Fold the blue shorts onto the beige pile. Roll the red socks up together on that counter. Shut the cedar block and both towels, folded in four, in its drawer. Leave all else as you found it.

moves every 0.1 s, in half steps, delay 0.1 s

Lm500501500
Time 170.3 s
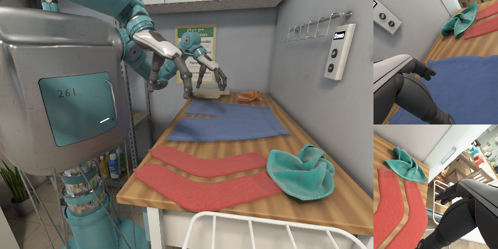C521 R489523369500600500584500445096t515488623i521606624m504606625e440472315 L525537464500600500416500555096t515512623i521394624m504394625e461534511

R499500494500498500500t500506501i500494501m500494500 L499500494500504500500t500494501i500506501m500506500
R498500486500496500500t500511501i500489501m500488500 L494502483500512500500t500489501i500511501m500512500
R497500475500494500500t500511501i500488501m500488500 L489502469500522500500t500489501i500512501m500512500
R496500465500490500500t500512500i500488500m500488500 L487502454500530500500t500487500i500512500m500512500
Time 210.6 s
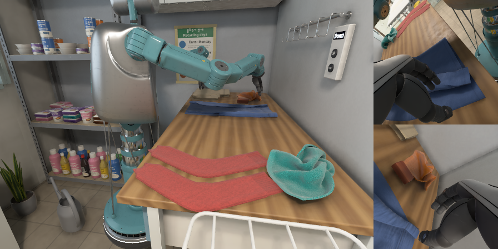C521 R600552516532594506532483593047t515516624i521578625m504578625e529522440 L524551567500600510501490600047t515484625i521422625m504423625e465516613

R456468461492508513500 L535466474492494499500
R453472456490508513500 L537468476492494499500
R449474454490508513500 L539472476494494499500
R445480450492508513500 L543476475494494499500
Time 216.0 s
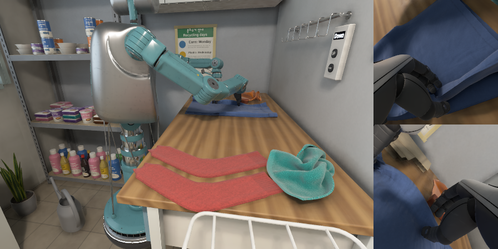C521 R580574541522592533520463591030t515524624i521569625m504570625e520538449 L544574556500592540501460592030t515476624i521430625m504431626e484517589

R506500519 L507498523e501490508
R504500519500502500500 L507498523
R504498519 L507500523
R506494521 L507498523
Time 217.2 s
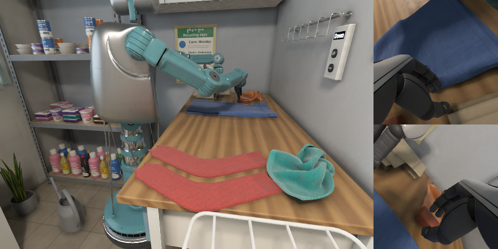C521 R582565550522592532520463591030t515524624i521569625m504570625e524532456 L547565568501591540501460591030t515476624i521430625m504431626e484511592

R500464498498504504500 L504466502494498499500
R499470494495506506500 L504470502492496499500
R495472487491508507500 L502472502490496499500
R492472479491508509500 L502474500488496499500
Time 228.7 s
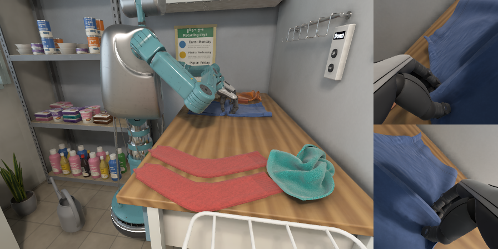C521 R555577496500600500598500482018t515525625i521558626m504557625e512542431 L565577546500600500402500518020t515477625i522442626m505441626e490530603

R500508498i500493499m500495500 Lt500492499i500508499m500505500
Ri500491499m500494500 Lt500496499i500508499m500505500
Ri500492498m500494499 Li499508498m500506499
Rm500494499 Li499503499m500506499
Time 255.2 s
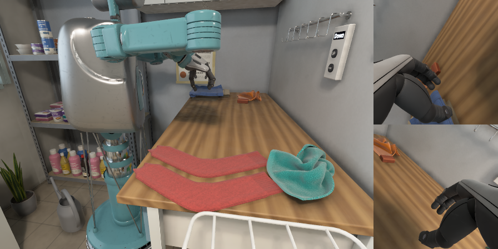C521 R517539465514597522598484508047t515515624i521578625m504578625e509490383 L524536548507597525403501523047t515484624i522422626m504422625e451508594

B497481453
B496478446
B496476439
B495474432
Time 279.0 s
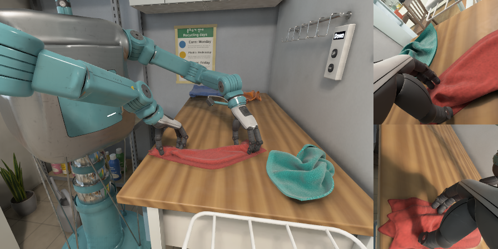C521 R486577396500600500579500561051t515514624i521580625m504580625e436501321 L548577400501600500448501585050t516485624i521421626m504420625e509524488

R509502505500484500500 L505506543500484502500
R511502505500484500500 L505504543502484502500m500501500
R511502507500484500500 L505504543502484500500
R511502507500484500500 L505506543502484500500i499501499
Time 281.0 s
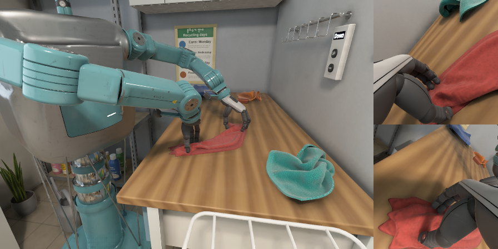C521 R504577403500600501526499597051t516514624i521580625m504580626e444511339 L551577444501600500407501536049t516485624i521421626m504421626e497507516

R516502502498490500500t499500500 L500506522502490502500i500500499
hold
Rm499500500 Lm500500499
hold
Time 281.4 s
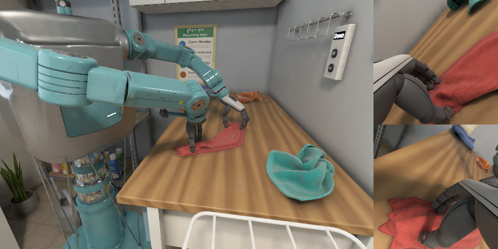C521 R506577403500600500521500598051t515514624i521580625m504580625e445512343 L551577446501600500405501532049t516485624i521421625m504421625e497506517

hold
R500486498t499498500i500501500m500501500 L500488500
R500468498m500502500e497494488 L500470500
R500454498500502500500t500498500m501501500e496494485 L502452500500502500500
R500450498500506500500e496490483 L500446500500504500500
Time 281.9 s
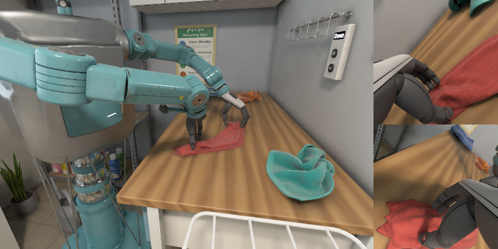C521 R506572403500600500522500598053t515513624i521580625m504582625e445510341 L551572447500600500405500532049t516485624i521421625m504421625e497503518

R500456500500516500500t501500500e495482477 L498446500500512500500
R498470500500528500500e491486471 L498454502500522500500
R498478500500532500500e487492470 L495458506500526500500
R496482498500532500500e491490475 L493460507500526500500
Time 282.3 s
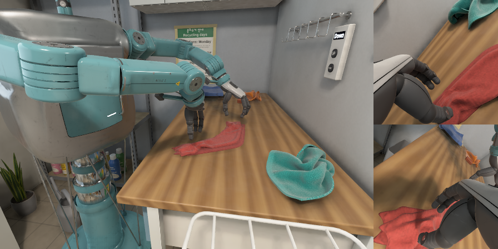C521 R506564403500600500538500592053t515512624i521580625m504581625e443508335 L550561447501600500411500545049t516485624i521421625m504421625e494495520

R496484496500532500500e491490477 L489462509500526502500
R496484496500534500500e490494479 L487464511500526502500
R494486495500534500500 L485466512500524500500
R494486495502532500500 L484470514500524500500
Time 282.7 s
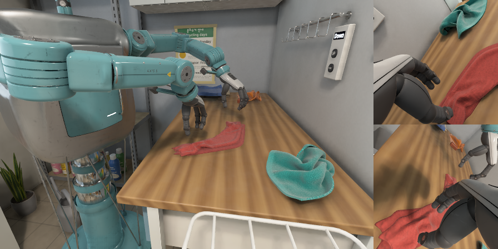C521 R505561402500600500560500580053t515512624i521581625m504581625e441506331 L548553449500600500421500561049t516485624i521421625m504421625e490487523

R493488493500532500500 L482472518500526502500
R493490493500532500500 L480474520500526502500
R491492493500534500500 L475478521500526500500
R491494491500534502500 L473482523500526500500
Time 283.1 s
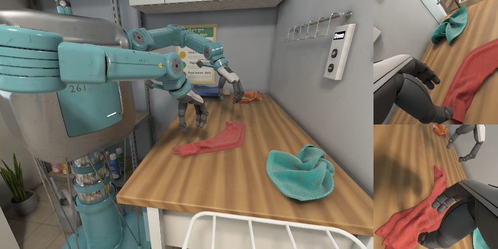C521 R503558400501600500577500564053t515512624i521581625m504581625e440502328 L543548453500600501434500575049t516485624i521421625m504421625e485478525

R491496491500532502500 L473486523500526500500
R489498491500532500500 L473490523500524500500
R491498493500526500500e498494496 L475494521500520502500
R493500493500518500500e500494498 L480498516500516502500
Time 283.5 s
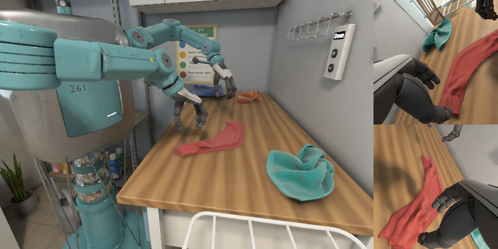C521 R501558398500600500589500545053t515512624i521581625m504581625e439501326 L537545458500600500447500585049t516485624i521421625m504421625e479474528

R498500496500510500500
hold
L500500500
hold
hold
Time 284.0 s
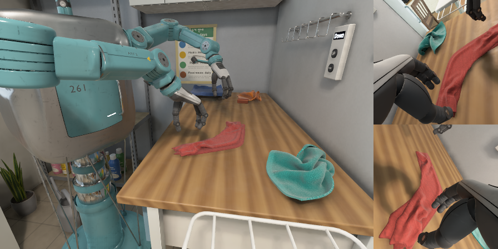C521 R501558398500600500591500541053t515512624i521581625m504581625e439501326 L536545459500600500450500587049t516485624i521421625m504421625e478474528

hold
R498500500
R498500498 L498500498 B500501501
R498500496 L499500494 B500502501
R497500494 L499502492500502500500 B499503501
R495500489 L497502490 B499504501
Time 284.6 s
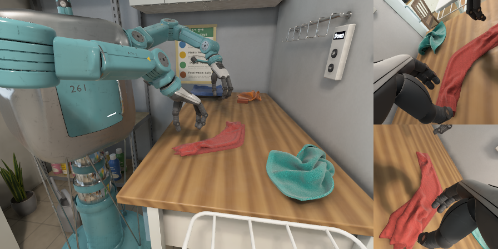C521 R501558398500600500591500541053t515512624i521581625m504581625e439501326 L536545459500600500450500587049t516485624i521421625m504421625e479474529

R495500487500502500500 L495500487 B499505502
R496500485 L496500485 B499506502
R494500483 L496500481 B499506502
R492500483 L496500479500502500500 B498507503
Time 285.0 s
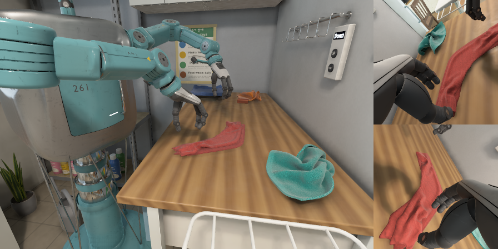C521 R501558398500600500591500541053t515512624i521581625m504581625e439501326 L536546459500600500451499587049t516485624i521421625m504421625e481474531

R490500479500502500500 L495500477 B498508504
R491500477 L493500475500502500500 B498509504
R491500475 L493500473 B498510504
R489500473500502500500 L491500471500502500500 B498511504
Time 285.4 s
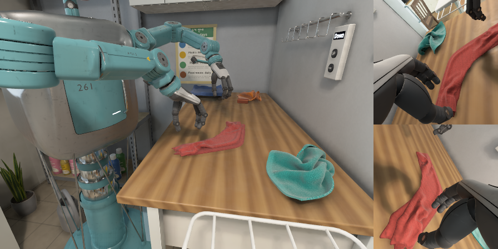C521 R501558398500600500591500541053t515512624i521581625m504581625e439501326 L536545459500600501451499587049t516485624i521421625m504421625e484477535

R487500472 L491500469 B498511504
R487500470500502502500 L492500467500502500500 B497512504
R486502466500502502500 L492500465500502500500 B497513505
R486500466500502500500e477490473 L490500463500502500500 B497513505
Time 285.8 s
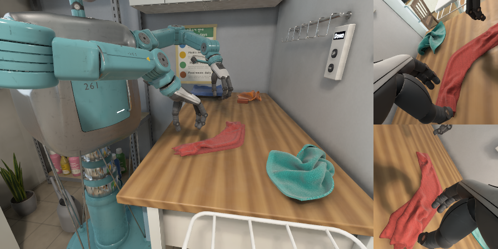C521 R501558398500600500591500541053t515512624i521581625m504581625e438501327 L536545459500600501451499587049t516485624i521421625m504421625e488481540

R486500466500502500500 L490500461500502500500 B497513505
R484500462500504500500 L488500460500504500500 B497514506
R484502462 L488500460 B497515506
R484500462500502500500 L491500459 B497515506
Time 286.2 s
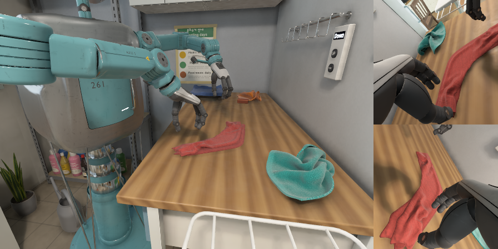C521 R500558398500600500591500541053t515512624i521581625m504581625e437500327 L536545459499600501451499587049t516485624i521421625m504421625e494490545

R484500460500502502500 L489500456500502500500 B497515506
R482500460500502502500 L489500454500504500500 B496516506
R483500458500504500500 L489500456 B496516506
R482500460 L489500456498502500500 B497516506
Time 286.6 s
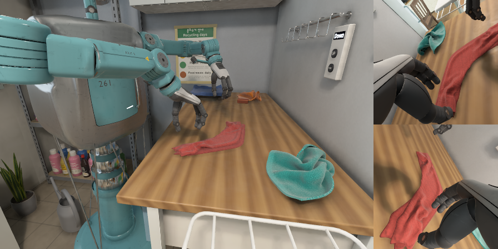C521 R500558398500600500591500541053t515512624i521581625m504581625e435499329 L536545459499600501451499587049t516485624i521421625m504421625e501501548

R483500458500502500500 L487500454500502500500 B497516506
R483502458500502500500 L489500452500504500500 B496516506
R483500458500502500500e464492478 L489500454 B496516507
R483500458500504502500e464488478 L487500456500502500500 B496516507
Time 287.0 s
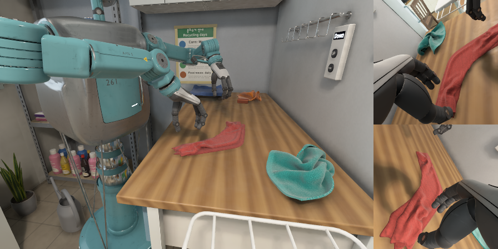C521 R500558397500600500591500541053t515512624i521581625m504581625e432499331 L536545459499600500451499587049t516485624i521421625m504421625e508511549

R483500458e466490480 L487500454500502498500 B497516506
R482500460500502500500 L489500454500504500500 B497516506
R482500460500502500500 L489500454500504500500 B497516506
R484500460500504500500 L489500456 B496516506
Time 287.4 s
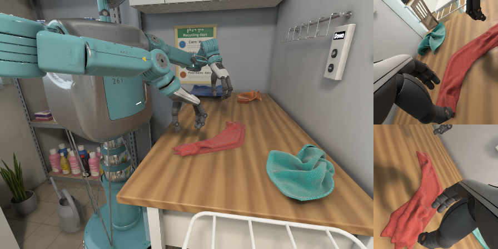C521 R500558397500600500591500541053t515512624i521581625m504581625e429497334 L536545458499600500451499587049t516485624i521421625m504421625e514518548

R484500460 L489500458500502500500 B496515506
R484500462500502500500 L489500458500502500500 B497515506
R484500462500502500500 L489500458500502500500 B497515506
R486500464 L490500461500502500500 B497514505
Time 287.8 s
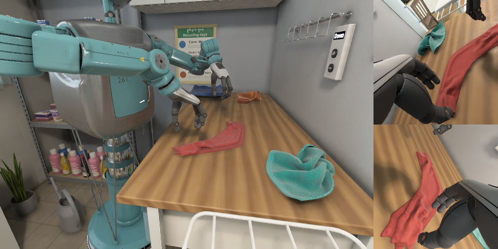C521 R500558397500600500591500541053t515512624i521581625m504581625e426497338 L536545458500600501451499587049t516485624i521421625m504421625e518522547

R486500466500502500500 L490500465500504500500 B497513505
R486500466 L490500463 B497513505
R485500468500502500500 L492500465 B497512505
R487500470 L491500469 B498512505
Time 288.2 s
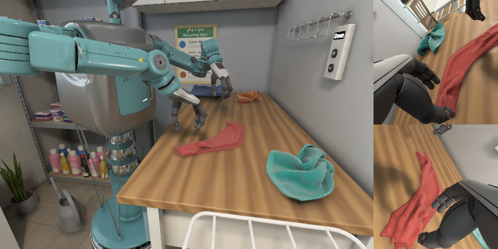C521 R500558397500600500591500542053t515512624i521581625m504581625e422497341 L536545458499600501451499587049t516485624i521421625m504421625e521525546

R487500470500502500500e478490496 L491500469500502500500 B498511504
R491500473500504502500 L493500471 B498510504
R491500475 L493498473 B498509504
R491500477 L493500475500502500500 B498509504
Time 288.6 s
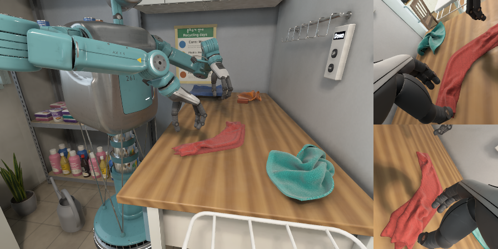C521 R500558397500600500591500541053t515512624i521581625m504581625e421495345 L536545458499600501450499587049t516485624i521421625m504421625e523526546

R490500479 L495500477 B498508503
R492500481500502500500 L494500481 B498507502
R494500483 L496500483498502500500 B499506502
R493500487 L496500485 B499506502
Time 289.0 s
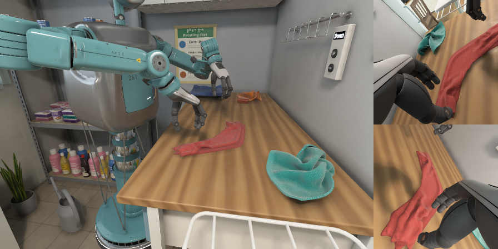C521 R500558397500600500591500541053t515512624i521581625m504581625e419495347 L535545458499600501451499587049t516485624i521421625m504421625e524527546

R497500490 L497502488 B499505502
R497500494 L497500492 B499503502
R497500494 L497500492 B500502501
L499500494
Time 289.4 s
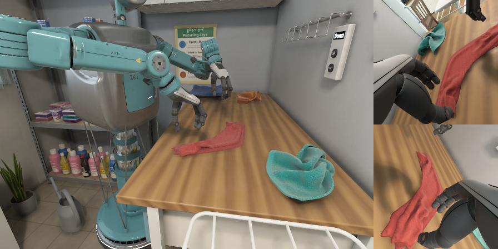C521 R500558397500600500591500541053t515512624i521581625m504581625e418495349 L535545458499600500451500587049t516485624i521421625m504421625e525527546

R500500498 B500501500
hold
hold
hold
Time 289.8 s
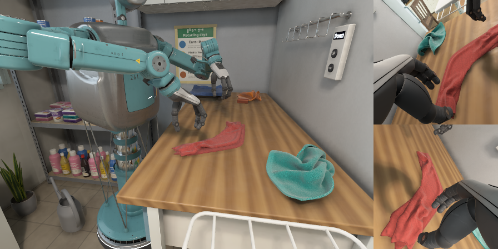C521 R500558397500600500591500542053t515512624i521581625m504581625e418495349 L536545458499600500451500587049t516485624i521421625m504421625e525527546

R500504500 L494504501500506500500
R498508502500502500500 L485508504500512500500
R496512504 L479514510500518500500
R496514504500504500500 L473518511500524500500
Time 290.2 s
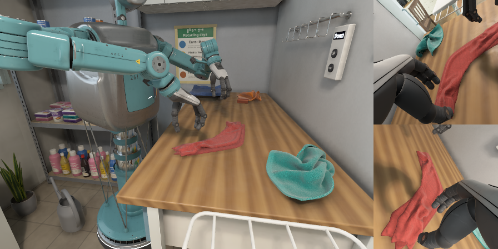C521 R500559397500600500591500541053t515512624i521581625m504581625e418496349 L534547459500600500456500590049t516485624i521421625m504421625e524528548

R496516502500504500500 L471520511500526500500
R496516502500504500500 L469520511500526500500
R494516503500504500500 L469520511500526500500
R494516503500504500500 L468520513500526500500
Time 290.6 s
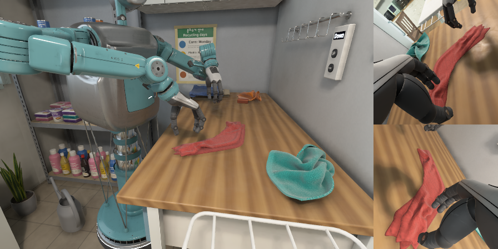C521 R499562398500600500592500538053t515512624i521581625m504581625e418498349 L527551461500600500474500596049t516485624i521421625m504421625e522529552

R496516502500504500500 L469520511500526500500
R496516502500504500500 L471518511500526500500
R496512504 L475516509500522500500
R498508502498502500500 L483512506500516500500
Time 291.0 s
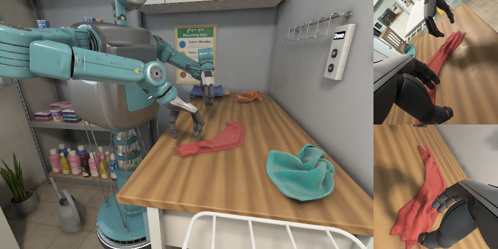C521 R498565398500600500593500536053t515512624i521581625m504581625e418499349 L521555464500600500492500600049t516485624i521421625m504421625e520530556

L492506503
R500502500 L498502502
hold
hold
R500506504t500503500i500497500m500497500
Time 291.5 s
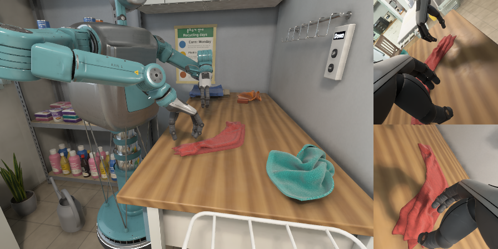C521 R498566399500600500594500535053t515512624i521581625m504581625e418500349 L519556464500600500497500600049t516485624i521421625m504421625e520530556

R501512506500498500500t500509500i500495500m500491500
R501518506500496500500t500510500i500495500m500490500
R501520506502494498500t500504500i500495500m500495500
R501522506t500503500i500495500m500496500
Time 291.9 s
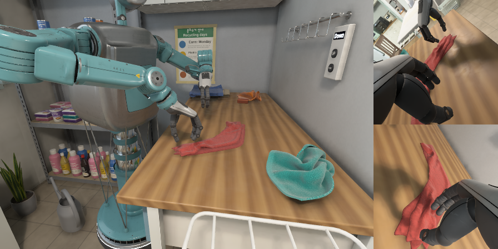C521 R498569400500600500593500537038t515521624i521575625m504572625e419501349 L519556464500600500497500600049t516485624i521421625m504421625e520530556

R500524502500498500500i500498500m500499500
R500522500t501513497i500492498m500494498
R500520500t500501500i500499500m500499500
R500516500t500510498i500492499m500496499
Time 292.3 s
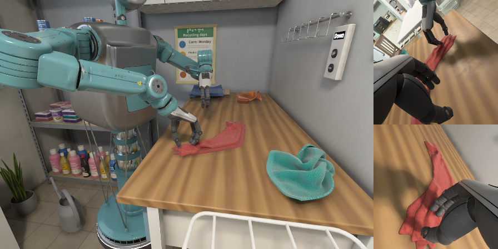C521 R498574400500600500592500538026t516528623i521569624m504569624e420504350 L519556464500600500497500600049t516485624i521421625m504421625e520530556

R500512500t499495501i500502501m500502501
R500506500
hold
hold
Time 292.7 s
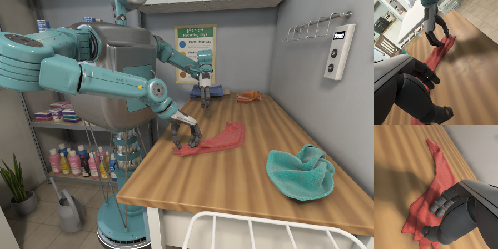C521 R498576400500600500592500538032t515523624i521570625m504570625e420505350 L519556464500600500497500600049t516485624i521421625m504421625e520530556

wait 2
R500502500
R500504500
R500506500
R500506500
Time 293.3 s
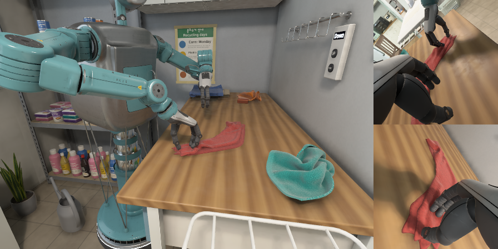C521 R498577400500600500592500538032t515523624i521571625m504570625e420505350 L519556464500600500497500600049t516485624i521421625m504421625e520530556

R500504500
R500504500
R500504500
hold
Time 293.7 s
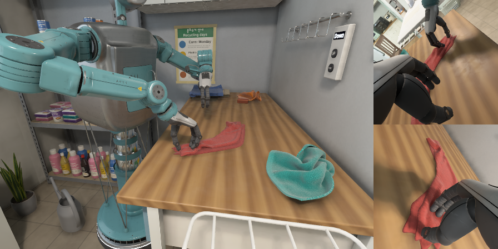C521 R498577400500600500592499538032t515523624i521570625m504570625e420505350 L519556464500600500497500600049t516485624i521421625m504421625e520530556

Rm499501500
hold
Rm499500500
R502504500t500504500i500495500m500496500
R504504500
R506504501t500504500m500496500
R506504501t500504500i500495500m500496500
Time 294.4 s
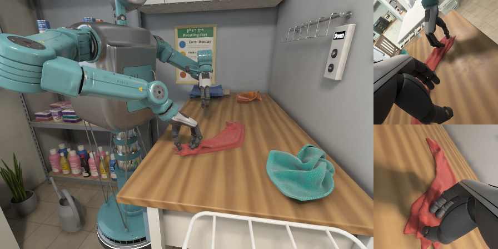C521 R499577401501600500592499538025t515526624i521566625m504566625e421506350 L519556464500600500497500600049t516485624i521421625m504421625e520530556

R504504502i500495500m500496500
R504506502t500504500i500496500m500496500
R504506500t500504500i500495500m500496500
R504506500t500504500i500495500m500496501
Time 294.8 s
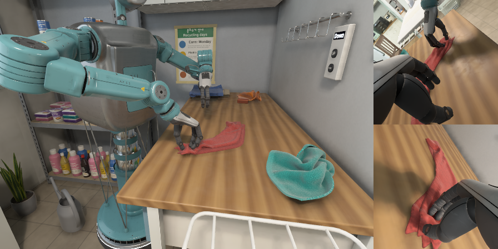C521 R500577401501600500592499538016t515530624i521561625m504561625e422506351 L519556464500600500497500600049t516485624i521421625m504421625e520530556

R506506501t500504500i500495500m500496501
R506506501t500504500i500495500m500496500
Rt500505500i500495500m500495500
R500504500t500505500i500495500m500495500
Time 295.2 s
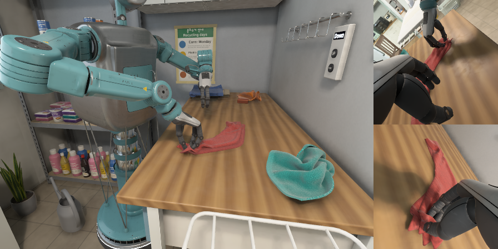C521 R501577402501600500592499538007t515533625i521555626m504556625e423506351 L519556464500600500497500600049t516485624i521421625m504421625e520530556

Rt500506500i500495500
R498506500t500506500i500494499m500495500
Rt500507500i500494499m500495500
Rt500503499m500494500
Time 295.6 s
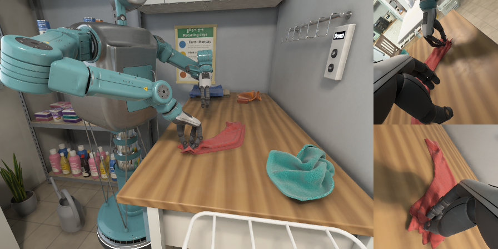C521 R501577402501600500592499538002t515535626i521552626m504553626e423506351 L519556464500600500497500600049t516485624i521421625m504421625e520530556

Rt500507498i500497499m500498499
Rt502522492i499488495m501494496
Rt503535485i498481491m501490494
Rt505543479i497476487m501487493
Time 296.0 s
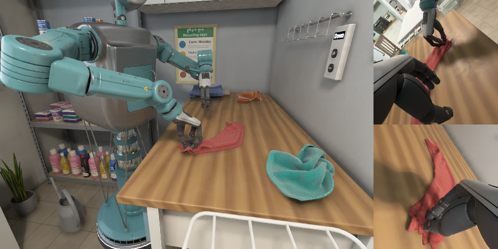C521 R501577402500600500592499538000t515535626i522548625m504550625e423506351 L519556464500600500497500600049t516485624i521421625m504421625e520530556

hold
hold
hold
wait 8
R502496500497500506500
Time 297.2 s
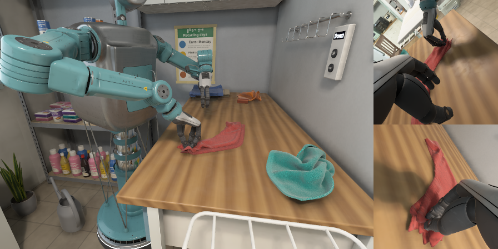C521 R501577402500600500592500538000t515536626i521550625m508550625e423506351 L519556464500600500497500600049t516485624i521421625m504421625e520530556

R502492500497500512500
R506486503494500517500
R508478505492500521500
R510476503491500523500
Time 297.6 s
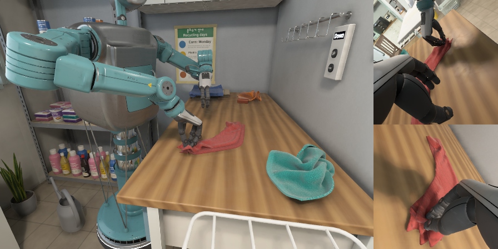C521 R502575402491600497592510538000t515536626i521550625m508550625e430503352 L519556464500600500497500600049t516485624i521421625m504421625e520530556

R510482503491500523500
R511486505489500523500
R513488506489500523500i497475487
R515492506489500523500
